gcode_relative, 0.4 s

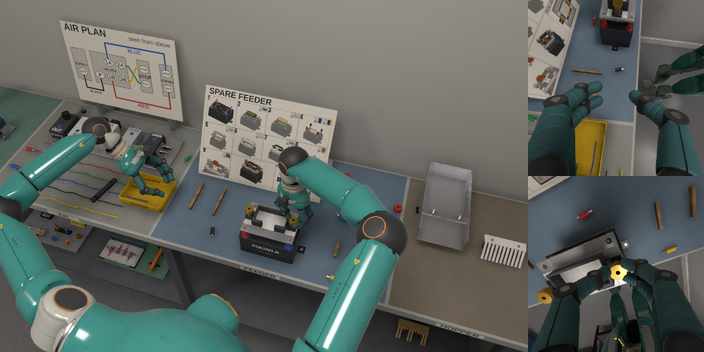R 510 -86 1010, 0 -1 -100, -31 -95 1, 13, tips 0 -15 145, 12 14 146, -12 17 146. L 482 286 1044, 5 -62 -78, -100 -9 1, 37, tips 0 27 145, 12 -27 147, -12 -26 147. Base. Camera -178 -278 2054, 59 23 -77, 33 -94 -3

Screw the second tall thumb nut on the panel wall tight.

T1 G91 G1 X1.3 Y-1.7 Z-0.3 A0.5 B-0.1 C-47.0 S0.0
T1 M100 (middle) 0.0 0.0 -1.0
T2 G91 G1 X0.0 Y0.0 Z0.0 A0.0 B0.0 C0.0 S36.8
